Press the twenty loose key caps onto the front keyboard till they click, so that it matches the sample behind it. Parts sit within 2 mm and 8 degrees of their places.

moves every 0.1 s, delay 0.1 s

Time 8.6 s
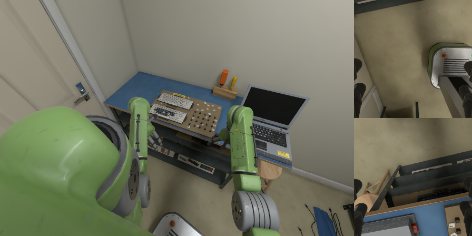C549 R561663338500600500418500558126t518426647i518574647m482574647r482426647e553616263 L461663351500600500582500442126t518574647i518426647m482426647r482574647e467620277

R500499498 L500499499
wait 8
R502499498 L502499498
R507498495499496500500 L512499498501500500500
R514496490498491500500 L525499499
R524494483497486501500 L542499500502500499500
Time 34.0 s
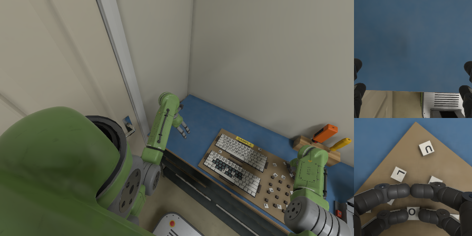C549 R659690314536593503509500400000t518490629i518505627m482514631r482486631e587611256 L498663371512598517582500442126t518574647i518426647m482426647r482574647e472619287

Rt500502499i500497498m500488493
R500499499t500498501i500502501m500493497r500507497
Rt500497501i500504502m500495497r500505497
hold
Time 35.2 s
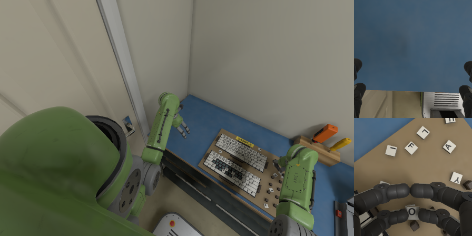C549 R637682316534593513537500407001t518489629i518506628m482514631r482486632e573615246 L498663371512598517582500442126t518574647i518426647m482426647r482574647e472619287

R433501504500476501500t500503498i500496497m500489494r500511494
R434504504499476501500t500504497i500494496m500488493r500512493
R434507504499476501500t500503498
R438509503500477501500i500498499
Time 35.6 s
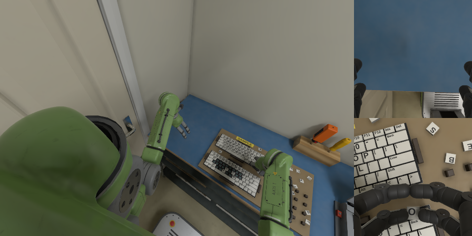C549 R608682318528593524567499426000t518491628i518504626m482513631r482486631e560619234 L498663371512598517582500442126t518574647i518426647m482426647r482574647e472619288

R451513502500482501500t500497502i500504503m500495498r500505498
R467514501500488501500
R484509500r500505497
Rt500502499i500498498m500491495r500509495
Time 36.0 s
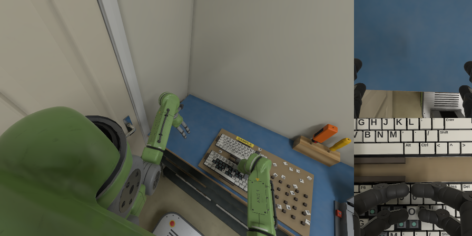C549 R591687319521593529582499443001t518489629i518506628m482513631r482486632e554621228 L499663371512598517582500442126t518574647i518426647m482426647r482574647e473619288

Rt500505497i500494496m500488493r500513493
R499500499
hold
R499501499t500498501i500502501m500493496r500507496
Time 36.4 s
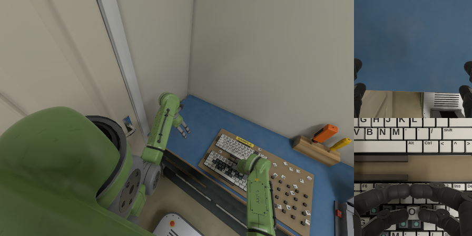C549 R589688319520593529582500443000t518491628i518504627m482514631r482486631e553622228 L498663371512598517582500442126t518574647i518426647m482426647r482574647e472619287

R499503499t500497502i500504503m500495498r500505498
R499505499t500497502i500505503m500496498r500504498
R500505499t500496501i500507502m500499498r500501498
Rt500495501i500509502m500502499r500498499
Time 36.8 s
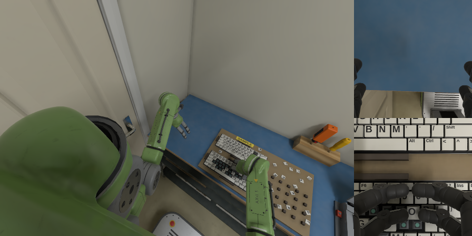C549 R589690319520593529582500443003t518488630i518507629m482514631r482486632e553622228 L499663371512598517582500442126t518574647i518426647m482426647r482574647e472619288

R500500499i500509501m500504499r500497499
Rt500497501i500506501r500496500
Rr500498500
hold
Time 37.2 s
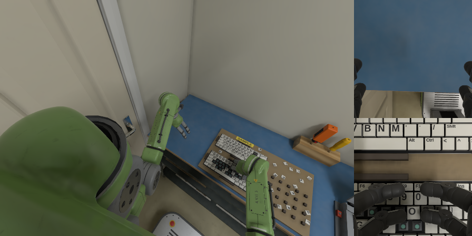C549 R589690319520593529582500443017t518483631i518516631m482517630r482483631e553622228 L499663371512598517582500442126t518574647i518426647m482426647r482574647e472619288

R500497499
R500495499t500506500i500495500m500495500r500505500
R501496500
Ri500495500r500505500
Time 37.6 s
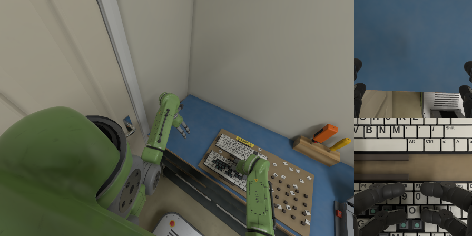C549 R589689320520593529582500443013t518486631i518515631m482515630r482485631e553622228 L499663371512598517582500442126t518574647i518426647m482426647r482574647e472619288

R500501499t500501500i500499500r500501500
R500503499t500501498i500497498m500497498r500503498
R500505499t500499500i500498500m500499500r500502500
R500507499t500500499i500498499m500498499r500502499
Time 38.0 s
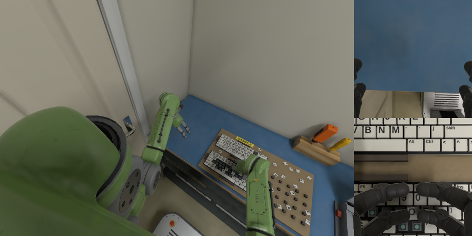C549 R589690320520593529582500443006t518489630i518511630m482512629r482489630e553622228 L499663371512598517582500442126t518574647i518426647m482426647r482574647e472619288

R499508498t500503499i500495498m500495498r500505498
R499510497t500506497i500491495m500492496r500508496
Ri500491495m500492497r500508497
Rt500504498i500494497
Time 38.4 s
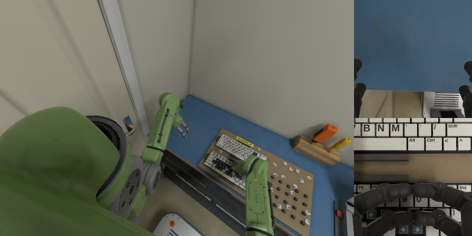C549 R590691320520593530582500443000t518492628i518505627m482507626r482494626e554623229 L499663371512598517582500442126t518574647i518426647m482426647r482574647e473619288

Rt500498502i500505503m500503505r500496505
Rm500504506r500495506
Rt500498502m500505507r500494507
Rm500506507r500493507
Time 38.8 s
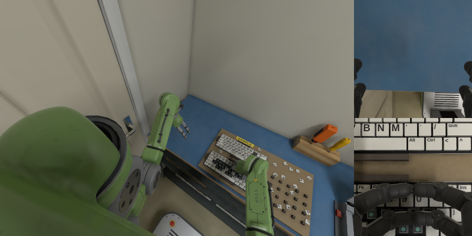C549 R590691320520593529582500443001t518491630i518508629m482507627r482494627e554623229 L499663371512598517582500442126t518574647i518426647m482426647r482574647e473619288

R500503497i500501501m500507507r500492507
R500494498m500508507r500491507
R506487497500499500500t500495500i500505500m500513505r500486505
R517483496500499500500t500489501i500511500m500517502r500482502
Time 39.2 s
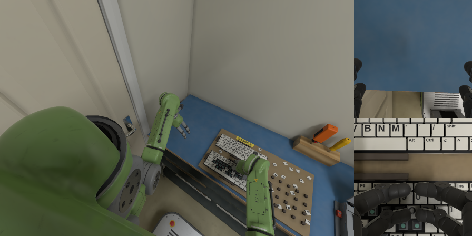C549 R589689320520594529583500444004t518490630i518510631m482512633r482487633e554622228 L499663371512598517582500442126t518574647i518426647m482426647r482574647e473619288

R531483491499499501500t500489501i500511500m500509498r500491498
R548486488498499501500m500503497r500498497
R559490486497498502500t500498499e522489514
R562494485497498502500m500499498r500502498e527488517
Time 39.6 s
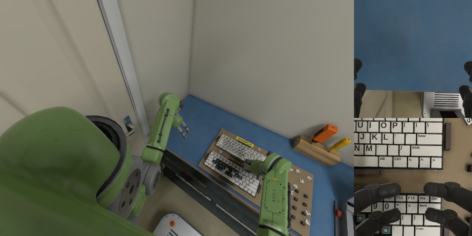C549 R606683316518594528584500445026t518479631i518521631m482522632r482477632e557620230 L499663371512598517582500442126t518574647i518426647m482426647r482574647e473619288

R563497486497498501500
R562500486497498501500
R562502485497499501500
R561505485496499501500
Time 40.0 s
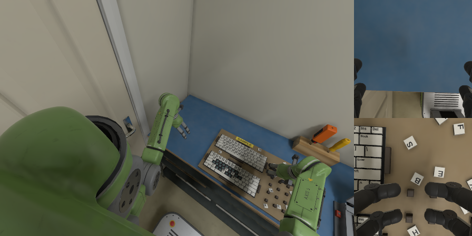C549 R633684310514596524586501448026t518479630i518521631m482521630r482478631e570616237 L498664371512598517582500442126t518574647i518426647m482426647r482574647e472620287

R555507487497498501500
R542511490498499500500e533497512 Le500499501
R525511493499500500500
R510505496
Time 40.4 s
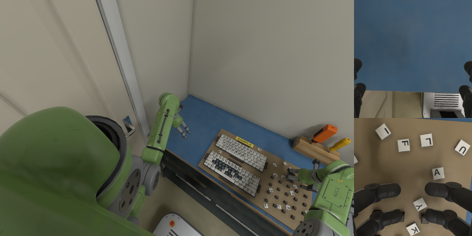C549 R652687306511597520586501450026t518479630i518521631m482522630r482479631e587612244 L498663371512598517582500442126t518574647i518426647m482426647r482574647e472619287

R501499499500500499500
hold
hold
hold
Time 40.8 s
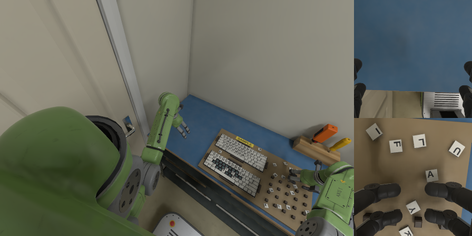C549 R655687305511597520587500450026t518479630i518521631m482522630r482479631e589612245 L498663371512598517582500442126t518574647i518426647m482426647r482574647e472618287

hold
R500500500
R499500500
hold
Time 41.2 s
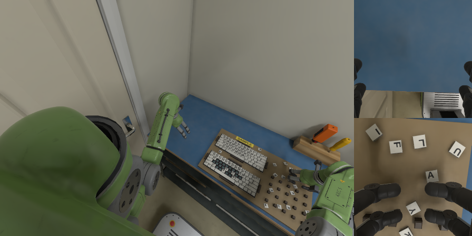C549 R655688305511597520587500450026t518479630i518521631m482522630r482479631e589612245 L498663371512598517582500442126t518574647i518426647m482426647r482574647e472618287

hold
hold
R500505498500503500500
R501510498500505500500
R500510498
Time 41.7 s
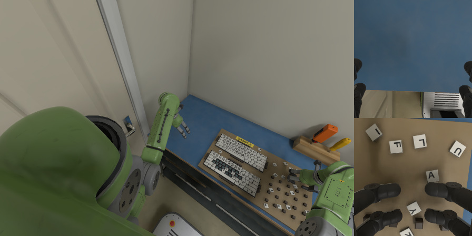C549 R655689305511597519586500448026t518479630i518521631m482522630r482479631e589612245 L498663371512598517582500442126t518574647i518426647m482426647r482574647e472618287

R499506499t500502500i500497500m500497500r500503500
R499504499t500504500i500495500m500495500r500505500
R499502499i500495500
R499500499500501500500t500503500i500495500m500495500r500505500
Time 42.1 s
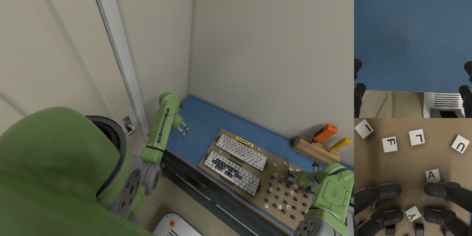C549 R655692305512597519584500446022t518481630i518519631m482519630r482481631e589613245 L498663371512598517582500442126t518574647i518426647m482426647r482574647e472618287

Rt500503500i500495500m500495500r500505500
Ri500495500m500495500r500505500
Rt500503500i500495500m500495500r500505500
Rt500503500i500496500m500500501r500501500
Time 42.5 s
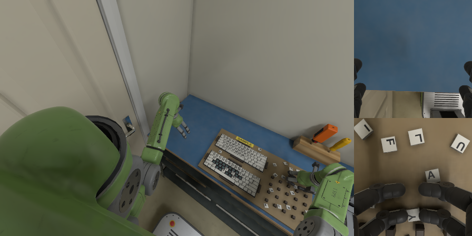C549 R655692305512597519584500445014t518484630i518514631m482514630r482486631e590613245 L498663371512598517582500442126t518574647i518426647m482426647r482574647e472618287

Rt500504500m500500499r500500499
Rt500504500m500500499r500500499
Rt500500499i500498498m500496498r500504498
Rt500501498i500495497m500493497r500507497
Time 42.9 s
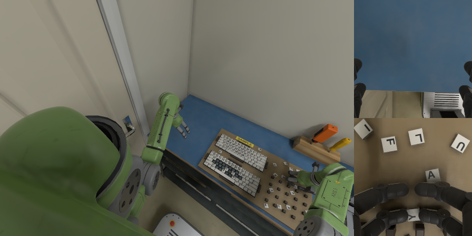C549 R655692305512597519584500445005t518489630i518510631m482514631r482486631e590613245 L498663371512598517582500442126t518574647i518426647m482426647r482574647e472618287

Rt500502497i500492495m500489495r500511495
R499498499t500504498i500492496m500488494r500512494
R499497499
R500495499t500501500i500499500m500491496r500509495
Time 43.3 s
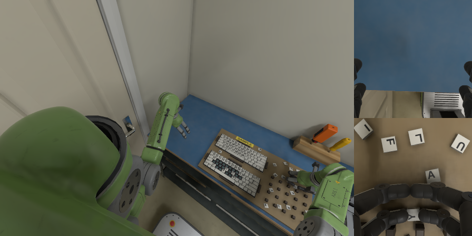C549 R655692305512597519584500445000t518491628i518504627m482514631r482486631e589613245 L498663371512598517582500442126t518574647i518426647m482426647r482574647e472618287

R500493499t500497501i500504502m500496498r500504498
R499491499t500497501
R499490499
Rt500501499i500498499m500492496r500508496
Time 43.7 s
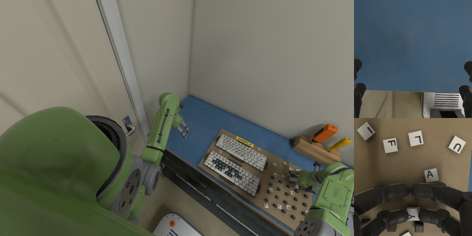C549 R655690304512597519584500445001t518489629i518506628m482514631r482486631e589613245 L498663371512598517582500442126t518574647i518426647m482426647r482574647e472618287

Rt500504498i500494497m500488494r500512494
hold
Rt500503499
R497498500500501500500t500500501i500499500m500492496r500509496
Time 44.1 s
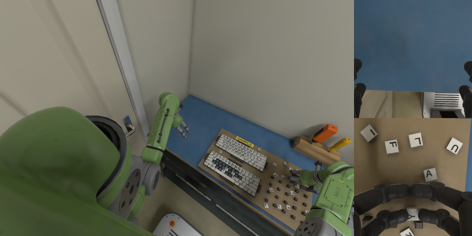C549 R655688305512597519584500445000t518491628i518504627m482514631r482486631e589612245 L498663371512598517582500442126t518574647i518426647m482426647r482574647e472618287

R488492502500507500500t500497502i500504502m500496498r500504498e499499501 Le501504502
R477487505500514500500e481504497
R461486509500524499500t500499500i500502501m500494497r500506497
R448489512500532499500t500503498i500496498m500490495r500510494
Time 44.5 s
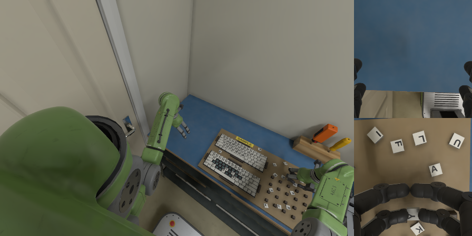C549 R650686306514597518578500437001t518488629i518506628m482514631r482486631e584613244 L498663371512598517582500442126t518574647i518426647m482426647r482574647e472619287

R442492513500536500500t500505497i500494496m500488493r500512493
R441495513500537501500t500504498
R441498513500536501500t500502499
R440501513499536501500t500498501i500502502m500494497r500506497
